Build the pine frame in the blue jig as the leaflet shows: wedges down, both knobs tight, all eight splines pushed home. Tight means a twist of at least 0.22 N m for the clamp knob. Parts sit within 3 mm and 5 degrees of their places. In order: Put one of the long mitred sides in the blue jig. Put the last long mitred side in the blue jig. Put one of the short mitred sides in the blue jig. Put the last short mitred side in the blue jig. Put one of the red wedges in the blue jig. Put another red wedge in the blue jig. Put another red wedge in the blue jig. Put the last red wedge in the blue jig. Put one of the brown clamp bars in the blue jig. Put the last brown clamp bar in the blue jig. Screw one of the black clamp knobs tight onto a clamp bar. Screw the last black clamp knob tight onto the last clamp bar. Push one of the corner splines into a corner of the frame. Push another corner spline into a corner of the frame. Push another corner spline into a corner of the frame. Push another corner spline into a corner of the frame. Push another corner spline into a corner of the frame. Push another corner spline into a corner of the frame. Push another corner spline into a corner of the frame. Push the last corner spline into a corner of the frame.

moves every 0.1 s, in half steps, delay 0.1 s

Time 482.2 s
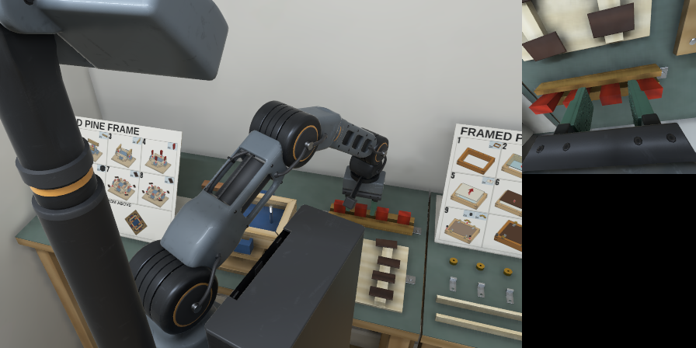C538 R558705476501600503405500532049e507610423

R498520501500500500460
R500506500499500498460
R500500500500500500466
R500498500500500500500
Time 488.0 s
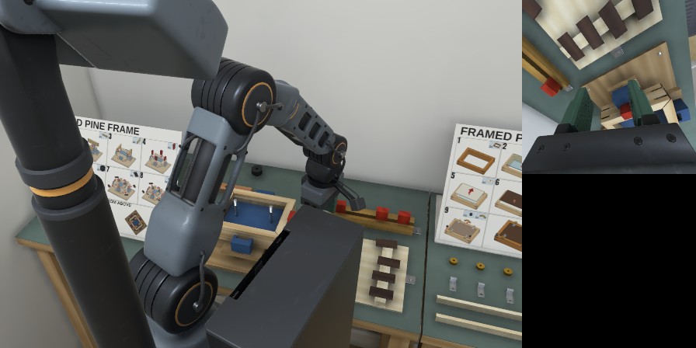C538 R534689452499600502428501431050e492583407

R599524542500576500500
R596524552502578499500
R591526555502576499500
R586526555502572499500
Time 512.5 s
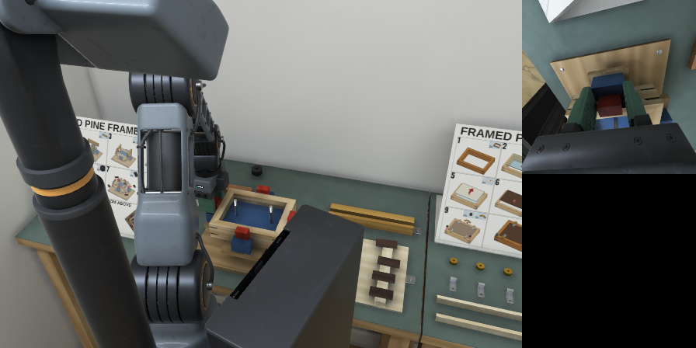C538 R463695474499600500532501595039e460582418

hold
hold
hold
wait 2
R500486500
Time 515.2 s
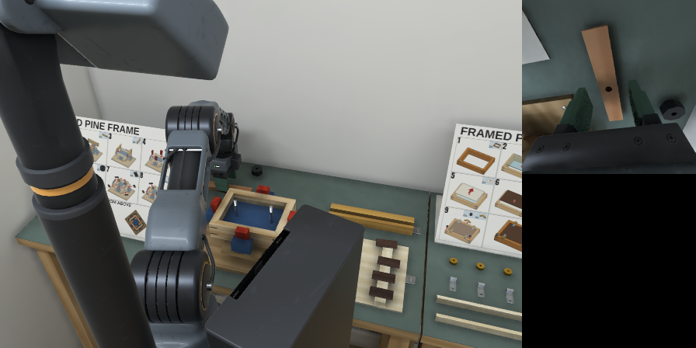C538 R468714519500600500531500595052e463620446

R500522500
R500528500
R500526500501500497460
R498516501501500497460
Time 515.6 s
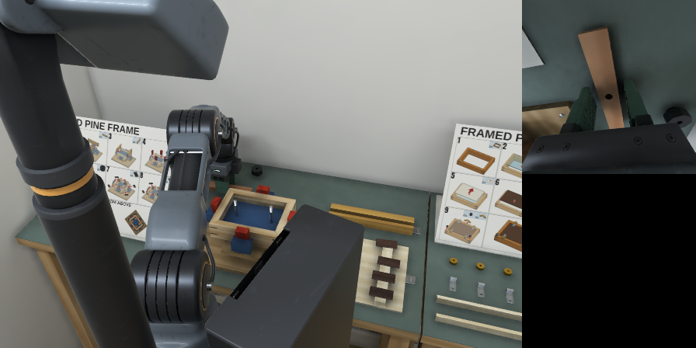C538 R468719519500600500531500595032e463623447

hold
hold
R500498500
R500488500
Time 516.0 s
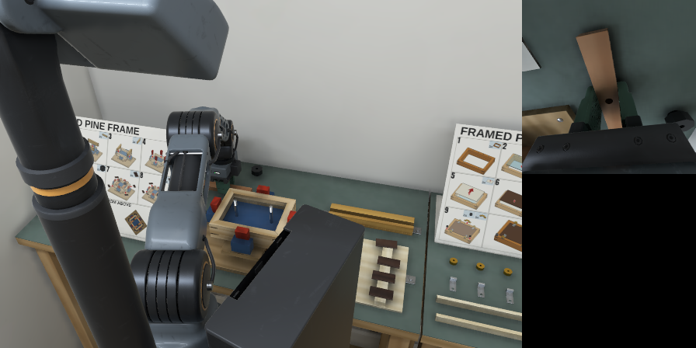C538 R467719519501600500531500595026e463624447

R500472500500502500500
R501444497500506500500
R502420493500510500500
R503400484500518500500
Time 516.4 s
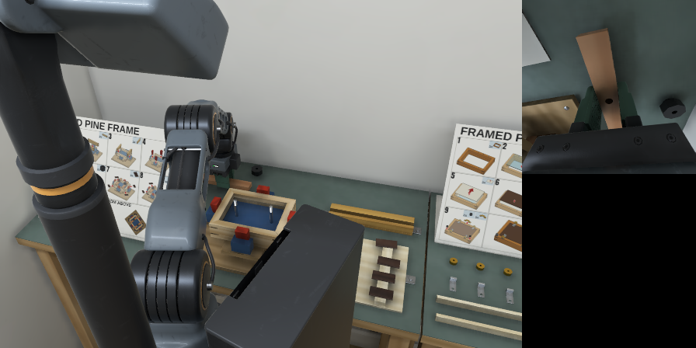C538 R468708519501600501535499594026e463616445

R507390468498530501500
R511396448498548501500
R516412430498562501500
R518436417500572500500
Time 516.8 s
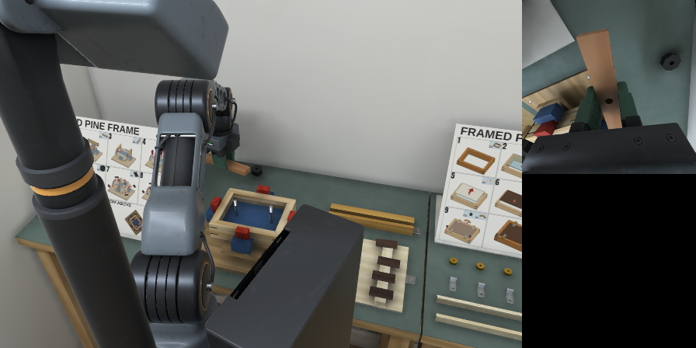C538 R470687509501600500563499578026e463597434

R518458410498576501500
R519480408498578501500
R519492408498578501500
R519498408498578501500
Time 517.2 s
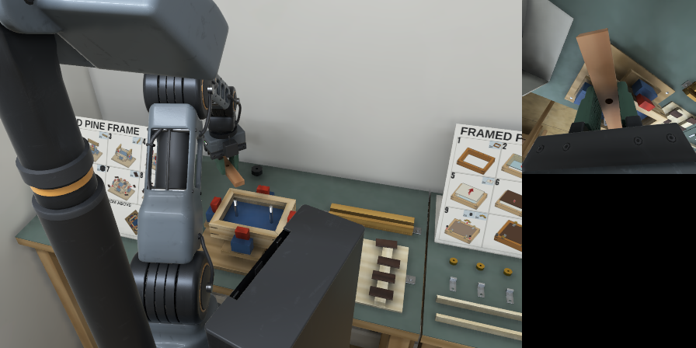C538 R474681489500600500595500532026e465583420

R521500412498576501500
R517504421498570501500
R515508434500562500500
R509512455499544498500
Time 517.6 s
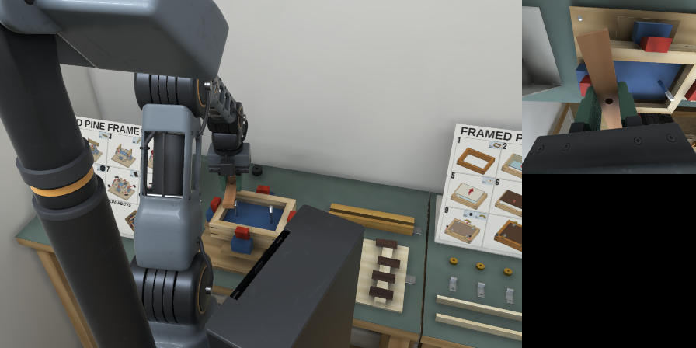C538 R477682472500600500598500480026e466576409

R505514475497528499500
R501510491498514501500
hold
hold
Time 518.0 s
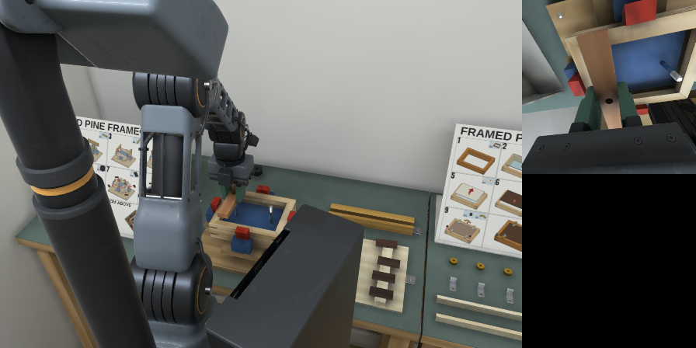C538 R478684469500600499595500468026e466576409

hold
R503504501503498501500
R503510503
R503516501503498501500
R501520502
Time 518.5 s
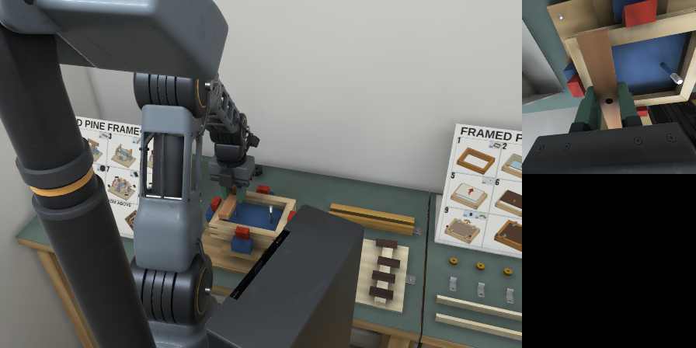C538 R478685470499600500595501468026e466577410

R500524500
R501528502
R501526502
R501522502500500500511
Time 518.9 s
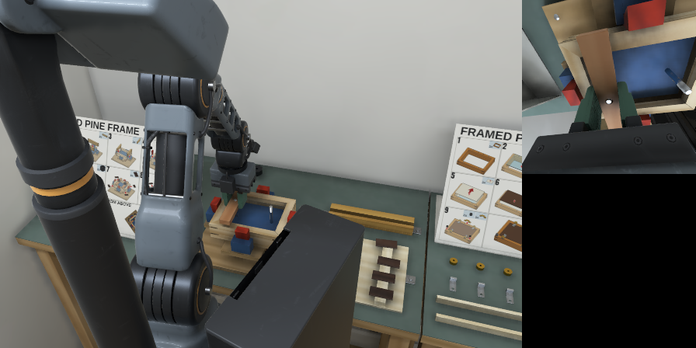C538 R478691469499600501595501469026e467579413

hold
hold
hold
hold
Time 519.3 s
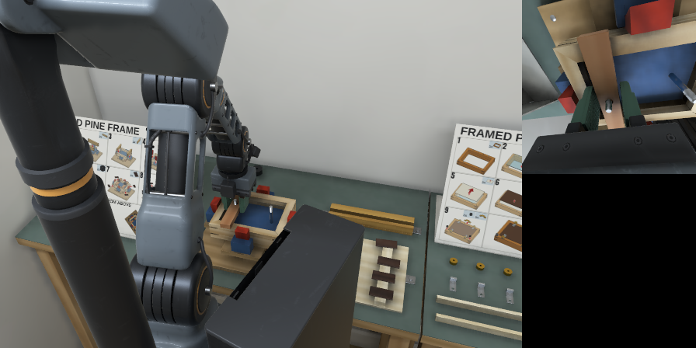C538 R478693470499600501595501469037e467579414

hold
R500486500
R500468500
R499440498
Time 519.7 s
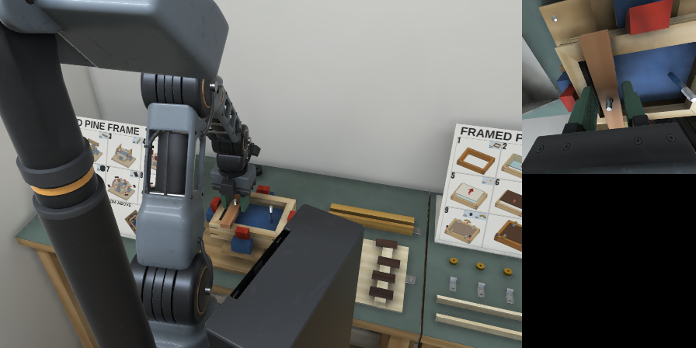C538 R478690470499600501595501469037e467578412

R499414498
R500390500
R500380500
R500386500
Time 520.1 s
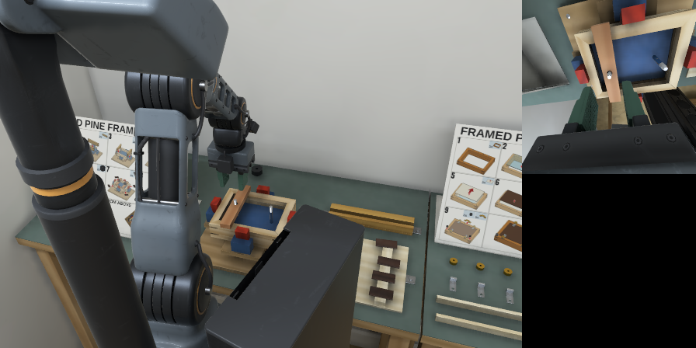C538 R478668470499600501595501469037e464572399

R500402500
R500428500
R500456500
R500480500
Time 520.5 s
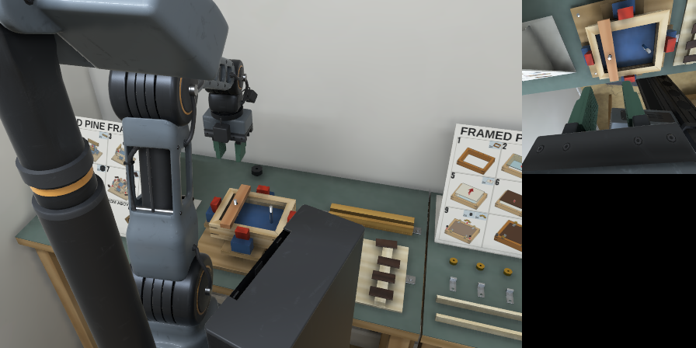C538 R478652469499600501595501469037e463569392

hold
hold
hold
B504500500
B516500500
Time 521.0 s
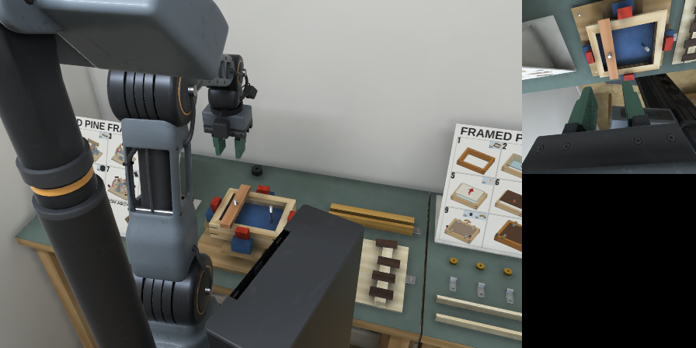C538 R478651469499600501595501469037e462569392

B532500500
R493502504 B544500499
B548500498
B543500498
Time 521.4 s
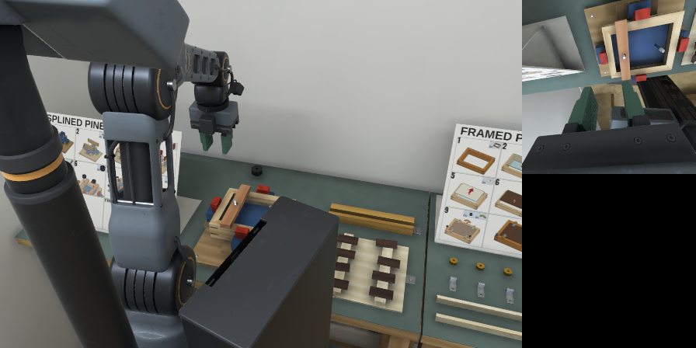C538 R466651477499600501595501469037e449569401

B531500499
B514500498
B508500491
B514500478
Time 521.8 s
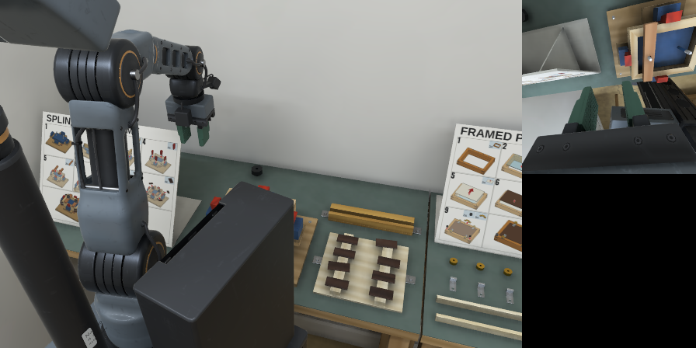C538 R457651483499600501595501468037e441569406

R499500503 B527499462
B537498447
B544497437
R502500499 B548497431
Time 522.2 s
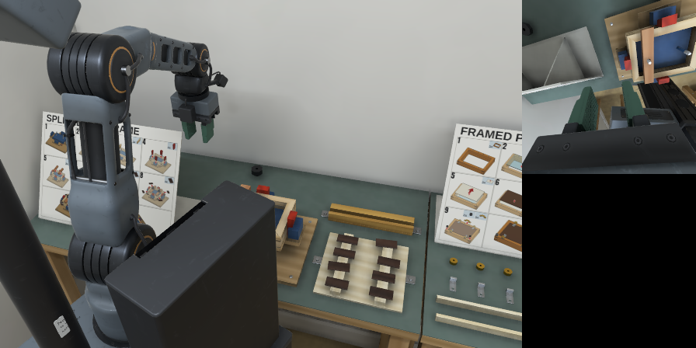C538 R460651489499600501590501457037e434569415

B550496429
B550496429
B547497435
B541498446
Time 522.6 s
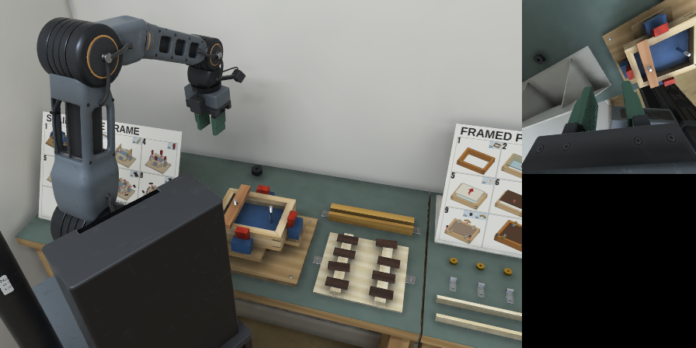C538 R467651497499600501579501439037e426569431

B532498457
B521499470
B510499487
R499500499
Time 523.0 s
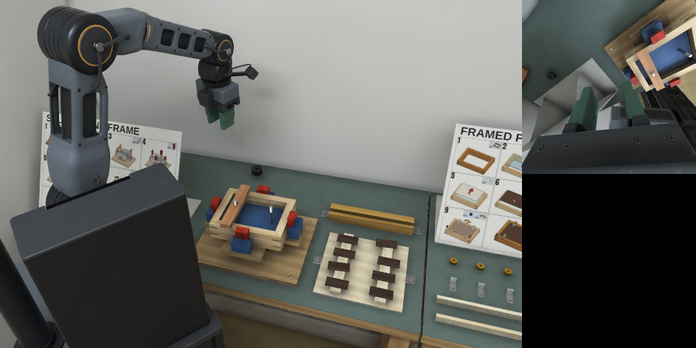C538 R471651502500600501572501430037e423569439

hold
hold
hold
hold
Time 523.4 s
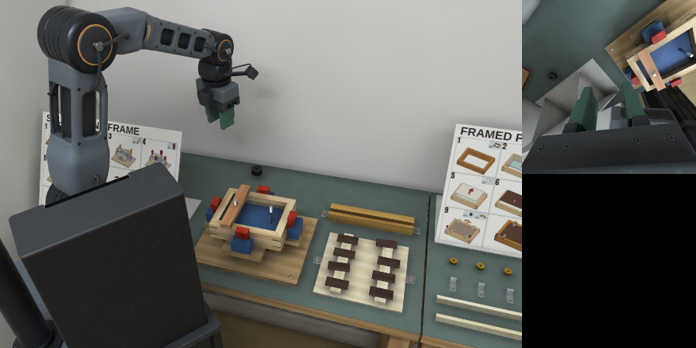C538 R471651502499600501572501430037e423569439

B500500500
E509504
E525511
E535516
E530513
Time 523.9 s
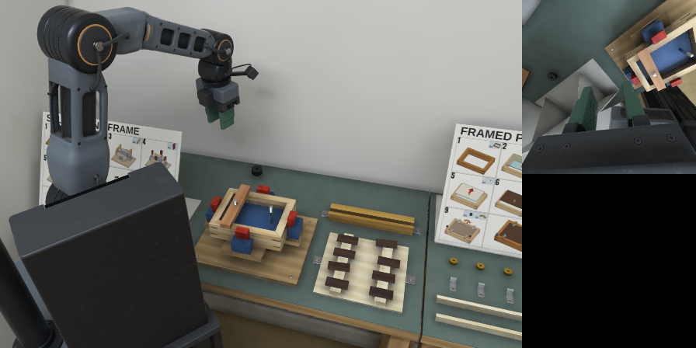C538 R471651502499600501572501430037e423569439

hold
hold
hold
hold
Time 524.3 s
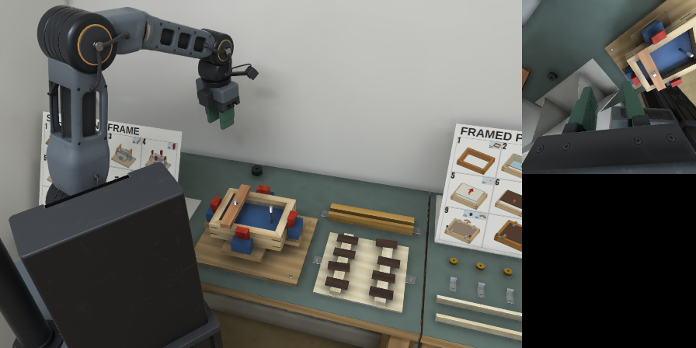C538 R471651502499600501572501430037e423569439

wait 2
R492506506500504500516
R478512513500510500500
R457524526500516500500
R439536539500520500500
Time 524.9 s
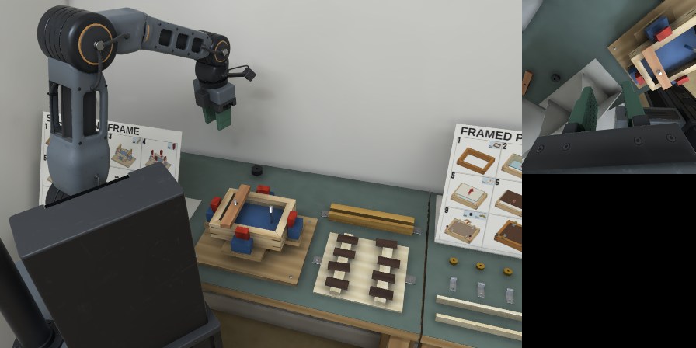C538 R466654505500600501567501426037e422569440

R423546550500522500500
R413552557500524500500
R409554558498526501500
R406556557500526503500
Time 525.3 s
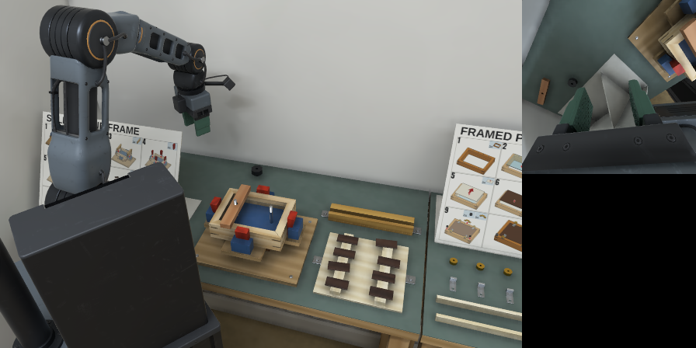C538 R448664516500600500553500415053e421572448

R405556560501526502500
R405554560501526502500
R407554559500524500500
R407556559500524500500
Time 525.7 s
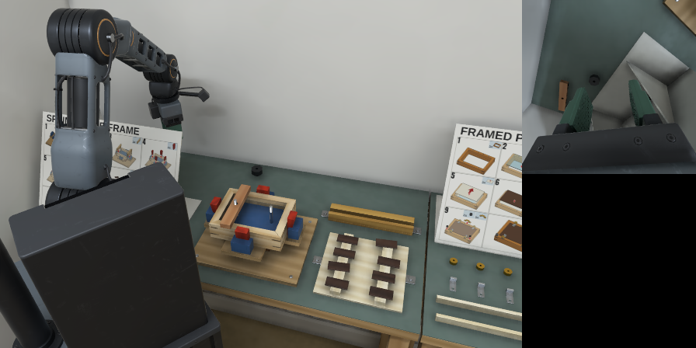C538 R429676529500600500536500407053e417577461

R405556560501526502500
R406554562501526502500
R408554561501524502500
R407556559501524502500
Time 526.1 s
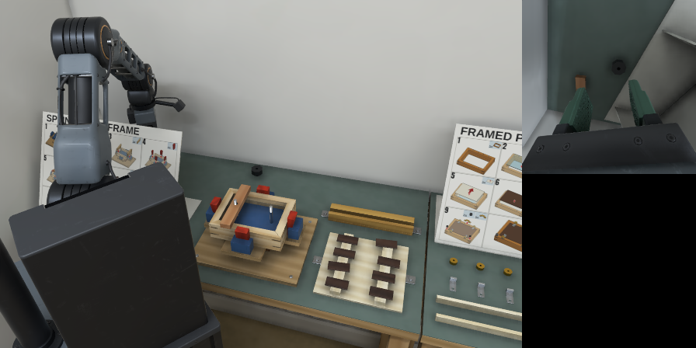C538 R409688542500600500518500402053e409586474

R407558559500526500500
R410558557500526500500
R421558551501522502500
R435554544501518502500
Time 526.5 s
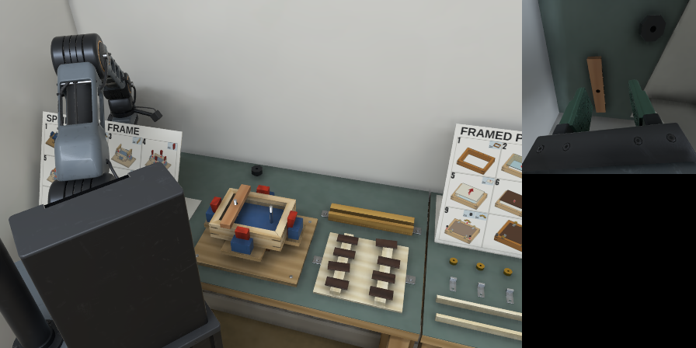C538 R390700553500600499501499400053e400600486

R448554534501516502500
R458552527501514502500
R476544517502512499500
R489532508502508499500
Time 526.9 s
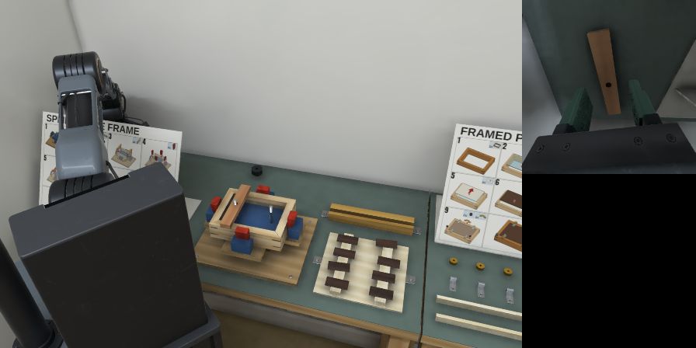C538 R382711559500600500490500401053e395612492

R495516503
hold
R501500502
hold
hold
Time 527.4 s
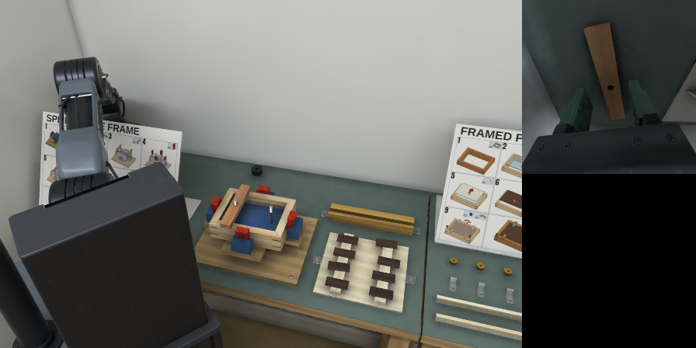C538 R381713560500600500489500401053e395613492

hold
R502512496500500500487
R503524493
R501530494498498501500
R500526497500498500460
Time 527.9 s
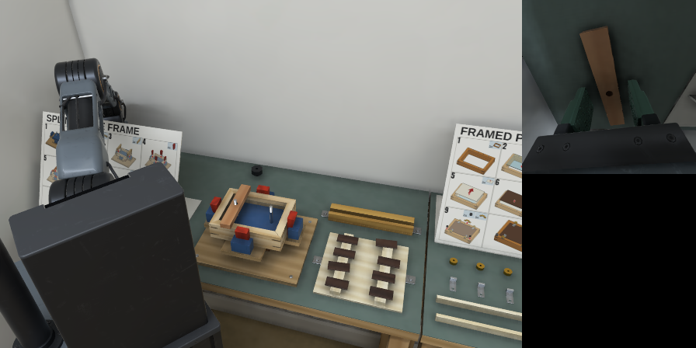C538 R381717559500600500489500401041e395615493

R500516500500500500460
R500506500
hold
R500500500
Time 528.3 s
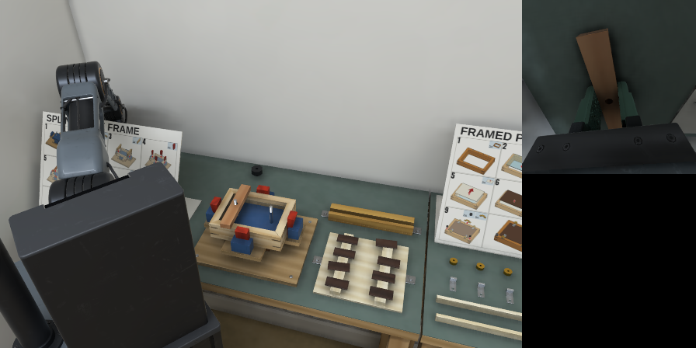C538 R381719559500600500489500401026e395617494

R502492499
R506484498500496500500
R522472497500490500500
R546464492500484500500
R576462485500478500500
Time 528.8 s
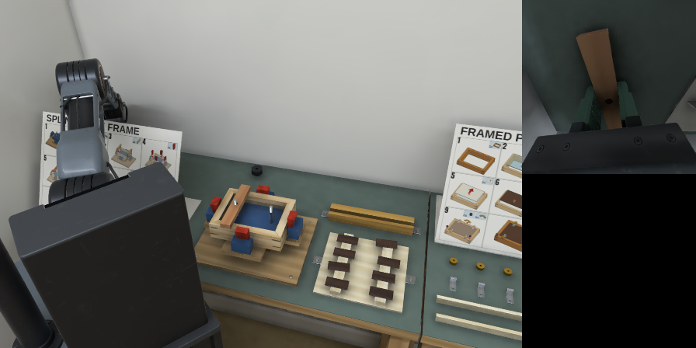C538 R385715558500600500494500400026e398611492

R599462481500476500500
R614466478500474500500
R619470477500474500500
R619472477500474500500
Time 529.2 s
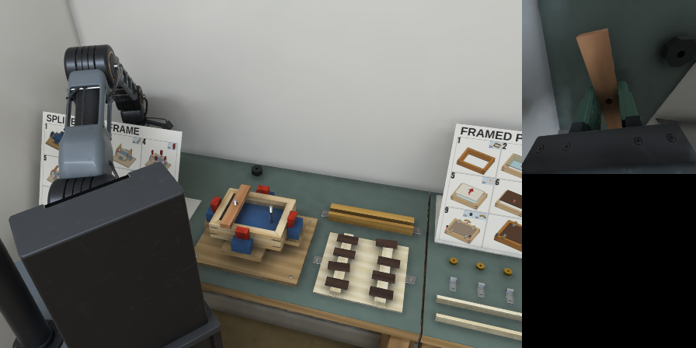C538 R406708554500600500512500401026e410602488

R619472477499474498500
R620474476499474498500
R620474476499476498500
R618472470500476500500
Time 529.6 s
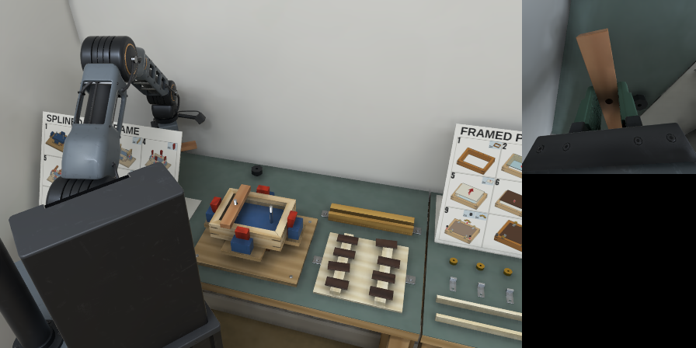C538 R431702548499600500531500405026e422597483

R615472462500474500500
R611472453499472498500
R604472443499472498500
R596470431500472497500
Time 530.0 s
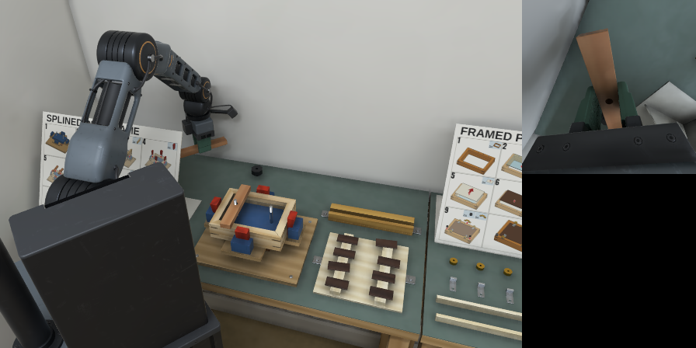C538 R456696539500600500549500413026e433592476

R590470419500472500500
R577470408500472500500
R567470401499472498500
R558472395499474498500
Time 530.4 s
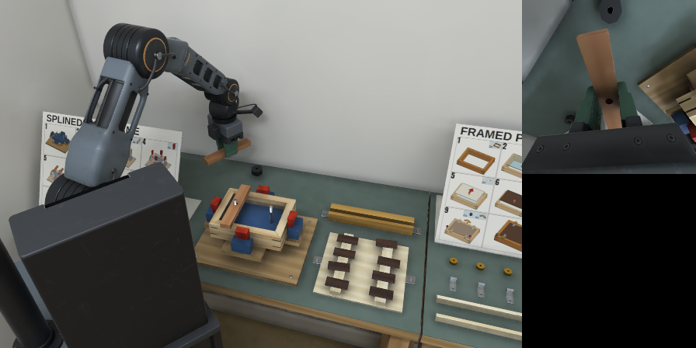C538 R474690521499600501566501425026e438585464

R553474391499474498500
R550474388499474498500
R548472388498476501500
R548474388498476501500
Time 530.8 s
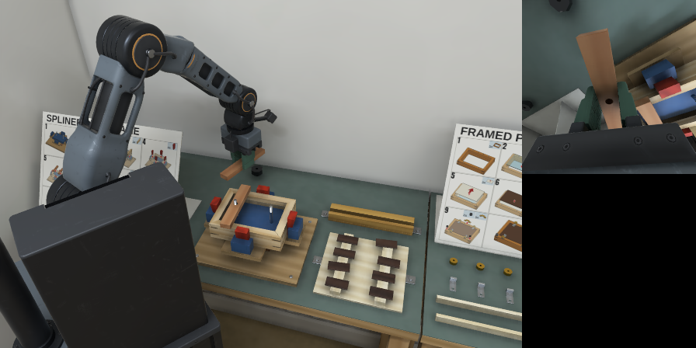C538 R485684498500600500579500439026e439578450

R549478389499474498500
R547484393499474498500
R542490401497474500500
R537502417497476500500
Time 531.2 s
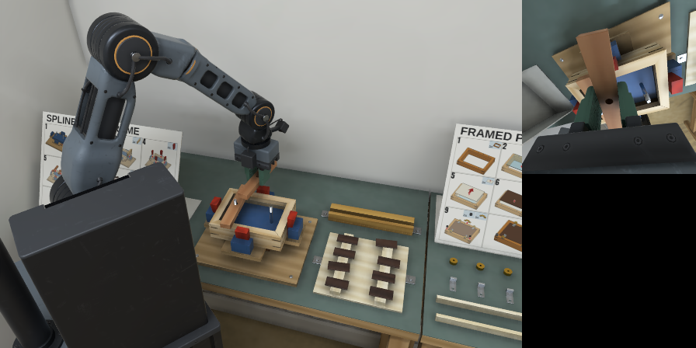C538 R494680474500600501589500454026e440574440

R528514433500480500500
R519522457500486500500
R510524480499490498500
R504516495
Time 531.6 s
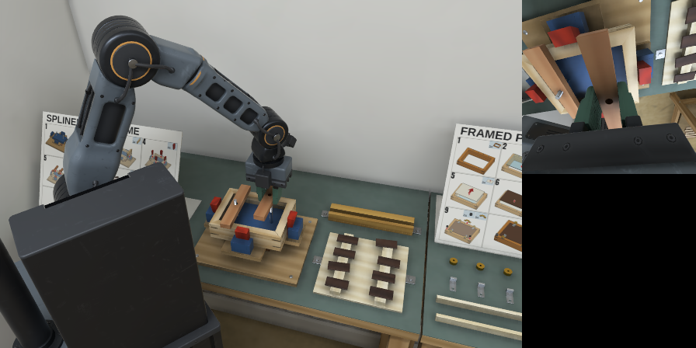C538 R500683462500600500594500466026e443575437

hold
hold
hold
R498508501
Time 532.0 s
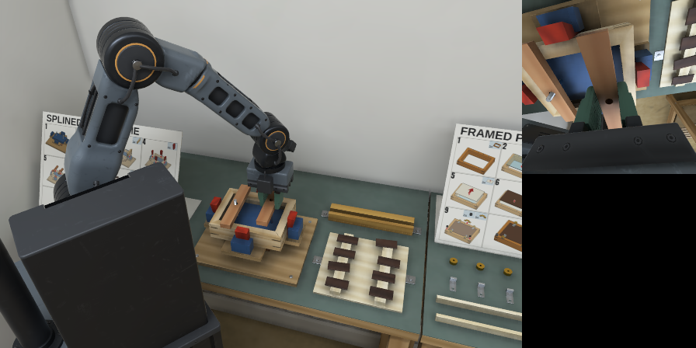C538 R500684462500600500595500468026e443575437

R496516501498500501500
R497524500
R500528500
R500530500
